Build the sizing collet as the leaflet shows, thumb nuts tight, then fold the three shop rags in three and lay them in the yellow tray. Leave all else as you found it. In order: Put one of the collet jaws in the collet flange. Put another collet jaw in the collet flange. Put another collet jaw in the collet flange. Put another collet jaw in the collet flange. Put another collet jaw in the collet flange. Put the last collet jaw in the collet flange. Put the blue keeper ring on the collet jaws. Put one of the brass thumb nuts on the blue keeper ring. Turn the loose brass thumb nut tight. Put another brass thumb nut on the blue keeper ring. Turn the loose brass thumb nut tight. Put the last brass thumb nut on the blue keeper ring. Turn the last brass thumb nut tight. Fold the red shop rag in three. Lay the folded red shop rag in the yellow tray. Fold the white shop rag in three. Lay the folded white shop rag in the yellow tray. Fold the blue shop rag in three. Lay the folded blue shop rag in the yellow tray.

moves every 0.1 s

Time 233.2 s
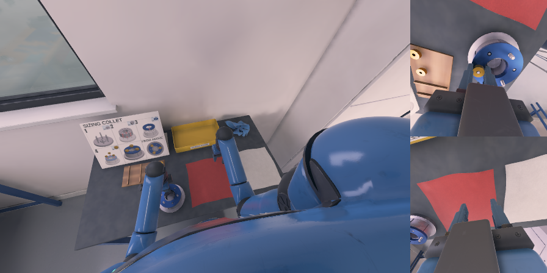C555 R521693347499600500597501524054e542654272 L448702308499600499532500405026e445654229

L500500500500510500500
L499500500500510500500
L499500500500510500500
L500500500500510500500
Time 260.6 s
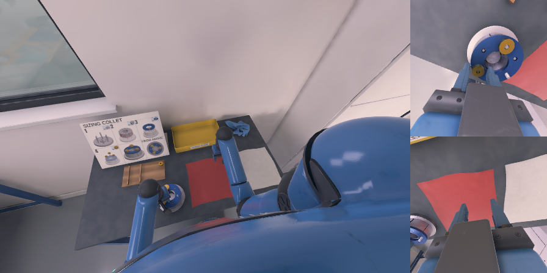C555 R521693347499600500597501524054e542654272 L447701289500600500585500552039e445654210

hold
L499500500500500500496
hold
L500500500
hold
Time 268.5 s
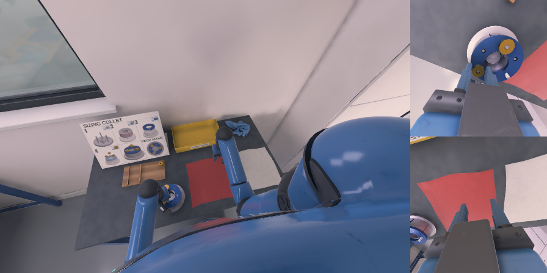C555 R521693347499600500597501524054e542654272 L447701289500600501585499552032e445654210

hold
L500500500500500500496
hold
L500500500500500500496
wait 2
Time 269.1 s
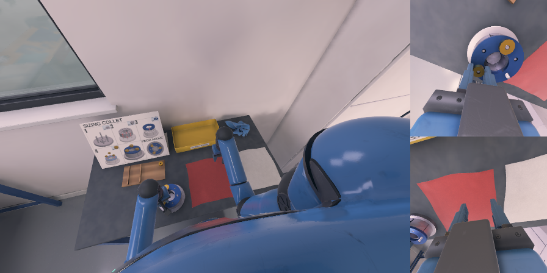C555 R521693347499600500597501524054e542654272 L447701289500600500585500552025e445654210

hold
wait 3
L500500500500504500500
L500500500500519500500
L500500500500532500500
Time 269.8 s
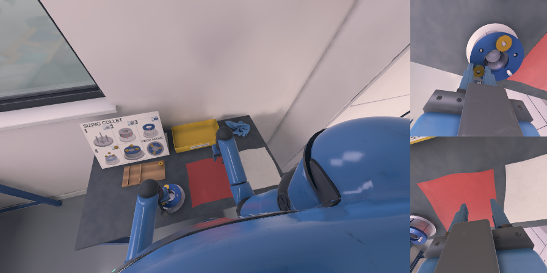C555 R521693347499600500597501524054e542654272 L447701289500600500594500534025e445654210

L500500500500538500500
L500500500500539500500
L500500500500538500500
L500500500500538500500
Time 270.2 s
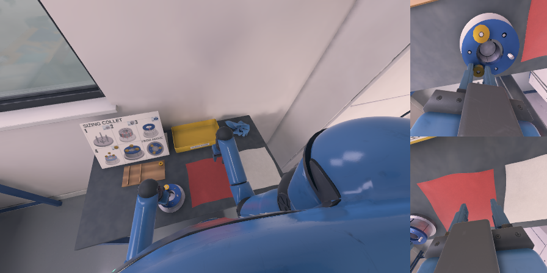C555 R521693347499600500597501524054e542654272 L447701289501600500597499476025e445654210

L500500500500539500500
L500500500500539500500
L500500500500539500500
L500500500500539500500
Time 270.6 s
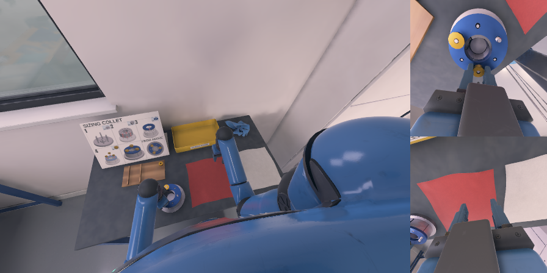C555 R521693347499600500597501524054e542654272 L447701289501600500566499425025e445654210

L500500500500539500500
L500500500500538500500
L500500500500538500500
L500500500500539500500
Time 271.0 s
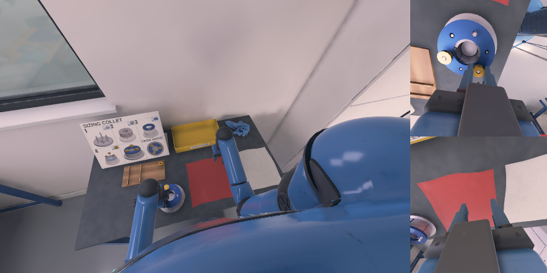C555 R521693347499600500597501524054e542654272 L447701289500600499513499401025e445654210

L500500500500539500500
L500500500500539500500
L500500500500539500500
L500500500500538500500
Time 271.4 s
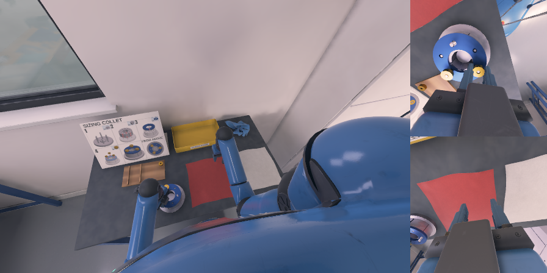C555 R521693347499600500597501524054e542654272 L447701289500600499454499411025e445654211

L500500500500538500500
L500500500500539500500
L500500500500535500500
L500500500500521500500
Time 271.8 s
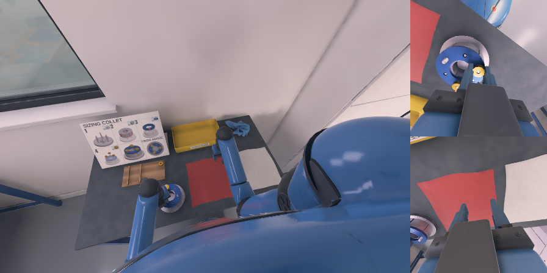C555 R521693347499600500597501524054e542654272 L447701289500600499417499444025e445654211

hold
hold
L500500500500500500514
hold
hold
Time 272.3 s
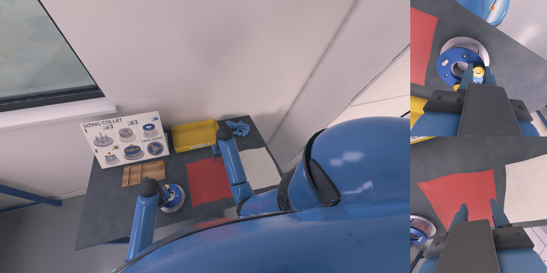C555 R521693347499600500597501524054e542654272 L447701289500600499414499449031e445654210

hold
hold
hold
L500499500500495500500
L500499500500475500500
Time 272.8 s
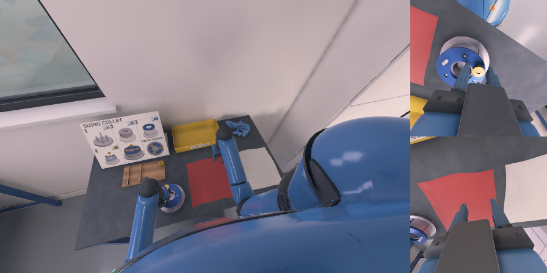C555 R521693347499600500597501524054e542654272 L447702289500600499415499448039e445654210

L500500500500456500500
L500500499500449500500
L500500499500447500500
L501500500500447500500
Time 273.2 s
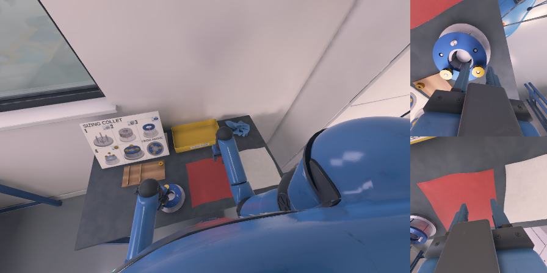C555 R521693347499600500597501524054e542654272 L447701289500600499474499403039e445654210

L501500500500447500500
L500500500500447500500
L500500500500448500500
L500499500500447500500
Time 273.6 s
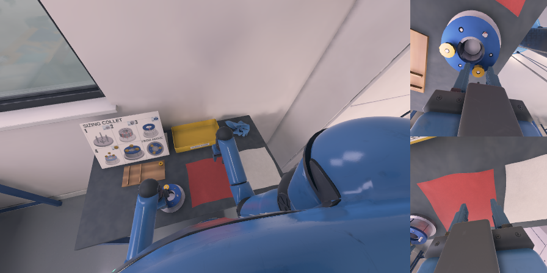C555 R521693347499600500597501524054e542654272 L447702289500600500544499410039e445654210

L500499500500447500500
L500500500500447500500
L500500500500447499500
L499500500500447499500
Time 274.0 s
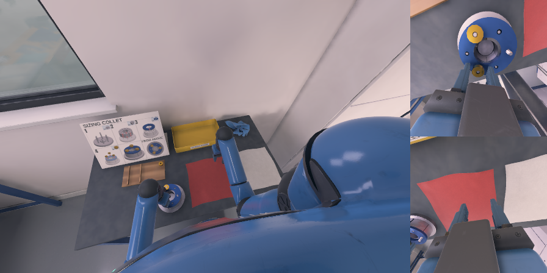C555 R521693347499600500597501524054e542654272 L447701289501600500598499480039e445654210

L499500500500448500500
L500500500500448500500
L501500500500463500500
L501499500500485500500
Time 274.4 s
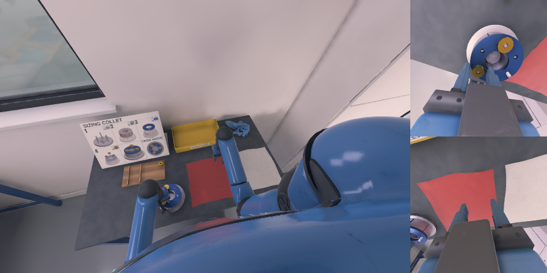C555 R521693347499600500597501524054e542654272 L447702289501600501587499549039e445654210

L500499500
hold
hold
L500500499500500500496
hold
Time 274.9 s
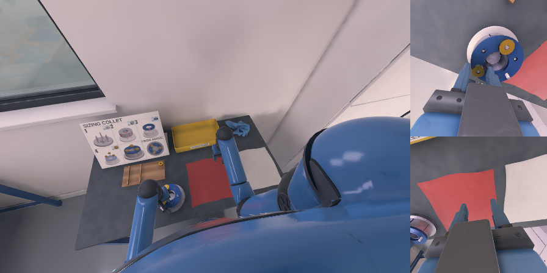C555 R521693347499600500597501524054e542654272 L447701289501600501586499552039e445654209

L500500500
L500500500500500500496
hold
L500500500500500500496
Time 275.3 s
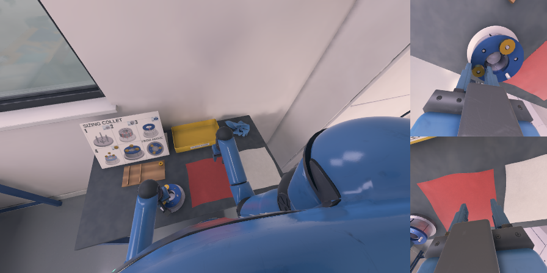C555 R521693347499600500597501524054e542654272 L447702289501600501586499552033e445654209

hold
L500499500500501500496
hold
L500499500500500500496
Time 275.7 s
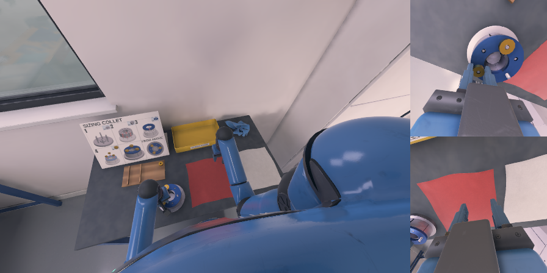C555 R521693347499600500597501524054e542654272 L447702289501600501586499551025e445654209

hold
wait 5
L500499500500505500500
L500499500500520500500
L500499500500533500500
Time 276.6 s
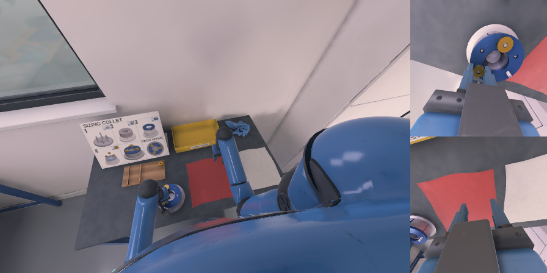C555 R521693347499600500597501524054e542654272 L447702289501600500592499539025e445654210

L500499500500537500500
L500499500500538500500
L500499500500539500500
L500499500500539500500
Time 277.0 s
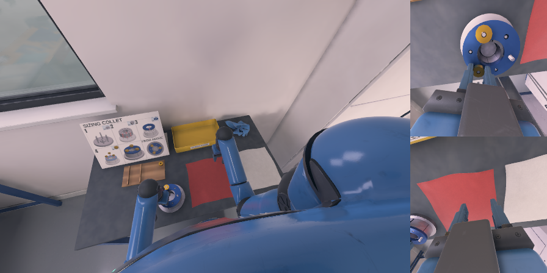C555 R521693347499600500597501524054e542654272 L447702289501600500598499481025e445654210

L500499500500539500500
L500499500500539500500
L500499500500538500500
L500499500500538500500
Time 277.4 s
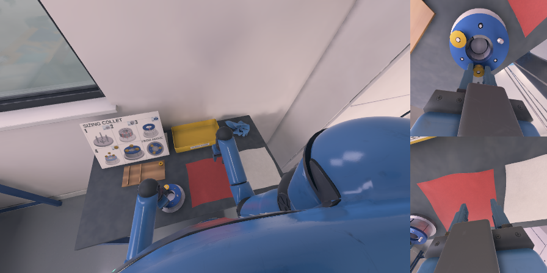C555 R521693347499600500597501524054e542654272 L447702289501600499571499429025e445654210

L500499500500539500500
L500499500500539500500
L500499500501539500500
L500499500501539500500
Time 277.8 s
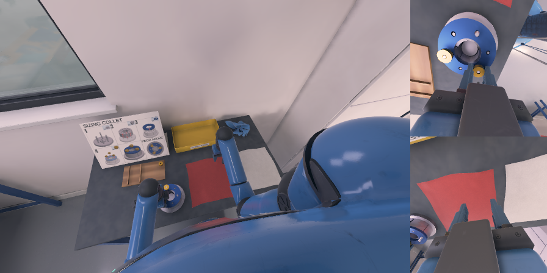C555 R521693347499600500597501524054e542654272 L447702289501600499518499402025e445654210

L500500500500538500500
L500500500500538500500
L500500500500539500500
L500500500500539500500
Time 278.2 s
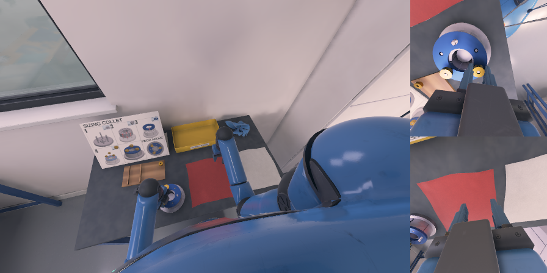C555 R521693347499600500597501524054e542654272 L447702289500600499460499408025e445654211

L500500500500539500500
L500500500500539500500
L500500500500534500500
L500499500500519500500
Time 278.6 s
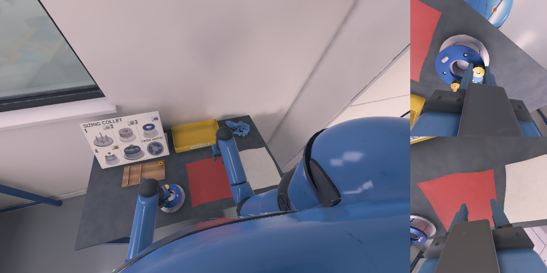C555 R521693347499600500597501524054e542654272 L447702289500600499417499445025e445654211

hold
hold
L500500500500500500514
hold
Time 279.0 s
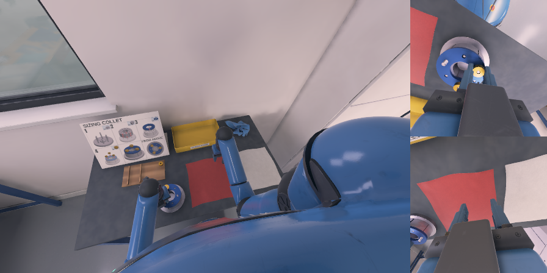C555 R521693347499600500597501524054e542654272 L447702289500600499414499449025e445654210

hold
hold
hold
hold
L500499499500493500500
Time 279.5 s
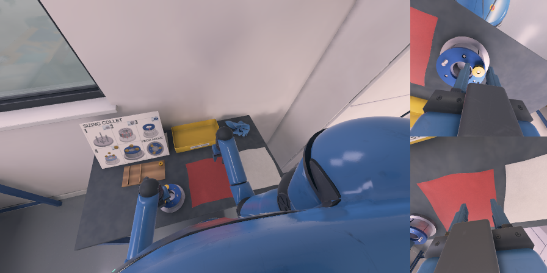C555 R521693347499600500597501524054e542654272 L447702289500600499414499449039e445654210

L500499499500473500500
L500500500500455500500
L500500500500448500500
L501500500500447500500
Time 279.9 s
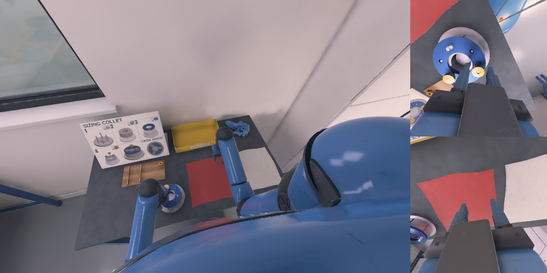C555 R521693347499600500597501524054e542654272 L447702289500600499457499410039e445654210

L501500500500447500500
L500500500500447500500
L500500500500447500500
L500500499500447500500
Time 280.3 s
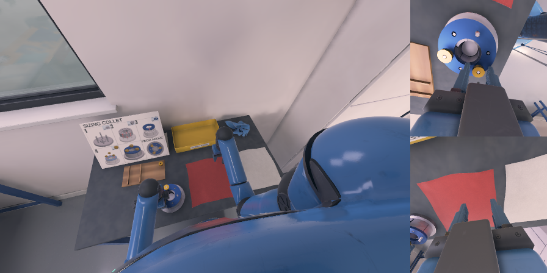C555 R521693347499600500597501524054e542654272 L447702289501600499536499407039e445654210

L500499499500448500500
L500499500500447500500
L500500501500447500500
L500500500500447499500
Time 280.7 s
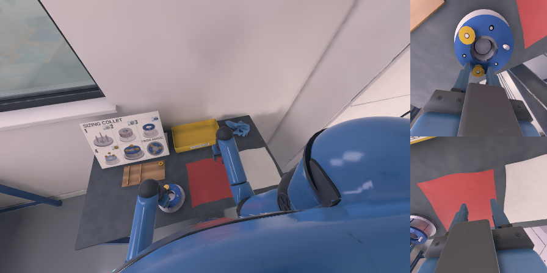C555 R521693347499600500597501524054e542654272 L447702289501600500593499463039e445654210

L500500500500447499500
L499500500500447500500
L499500500500449500500
L500499500500466500500
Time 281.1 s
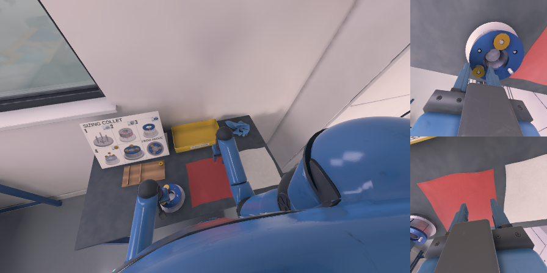C555 R521693347499600500597501524054e542654272 L447702289501600501595499532039e445654209

L501499500500487500500
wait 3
L500500500500500500496
hold
hold
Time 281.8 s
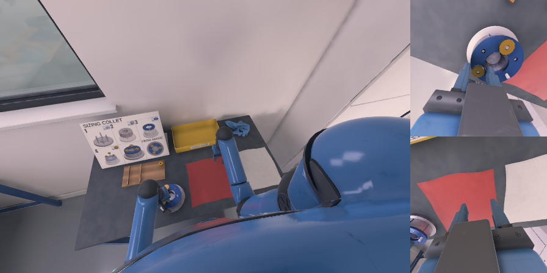C555 R521693347499600500597501524054e542654272 L447702289501600501586499552039e445654210

hold
hold
hold
hold
L500500499500500500496
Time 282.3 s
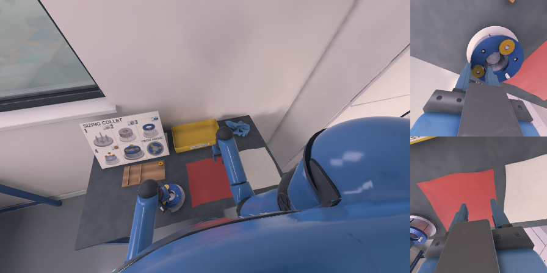C555 R521693347499600500597501524054e542654272 L447702289501600501586499551031e445654210

hold
L500500500500500500496
hold
L500499500500500500496
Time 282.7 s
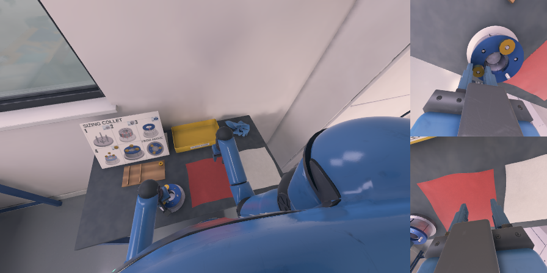C555 R521693347499600500597501524054e542654272 L447702289501600501586499551026e445654209

hold
L500499500500500500496
hold
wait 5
L500499500500506500500
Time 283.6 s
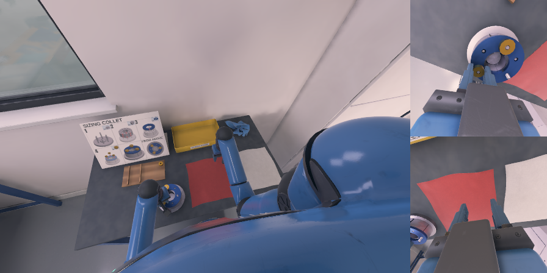C555 R521693347499600500597501524054e542654272 L447702289501600501586499551025e445654209

L500499500500522500500
L500499500500534500500
L500499500500538500500
L500499500500539500500
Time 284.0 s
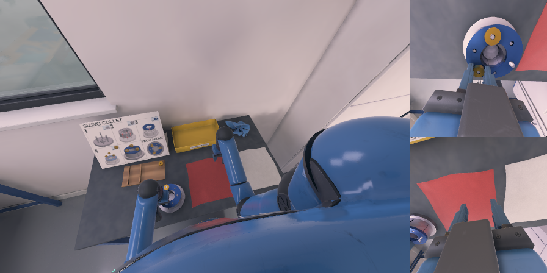C555 R521693347499600500597501524054e542654272 L447702289501600500600499509025e445654210

L500499500500539500500
L500499500500538500500
L500499500500538500500
L500499500500539500500
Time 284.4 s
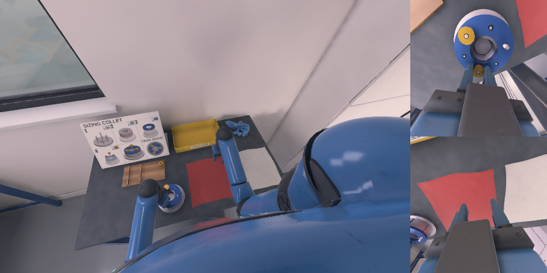C555 R521693347499600500597501524054e542654272 L447702289501600500584499445025e445654210

L500499500500539500500
L500499500500539500500
L500499500500539500500
L500499500500539500500
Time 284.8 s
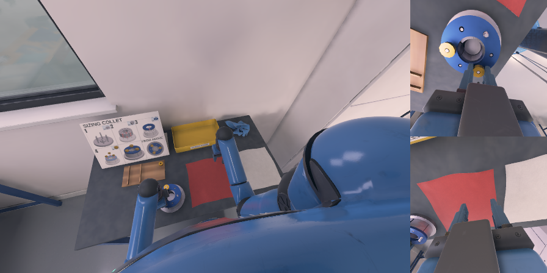C555 R521693347499600500597501524054e542654272 L447702289501600499538499407025e445654210

L500499500500538500500
L500499500500538500500
L500499500500539500500
L500499500500539500500
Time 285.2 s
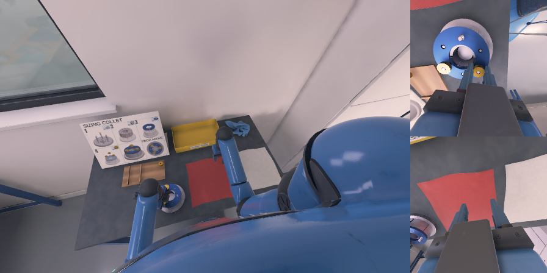C555 R521693347499600500597501524054e542654272 L447702289500600499479499402025e445654211

L500499500500539500500
L500499500500539500500
L500499500500539500500
L500499500500538500500
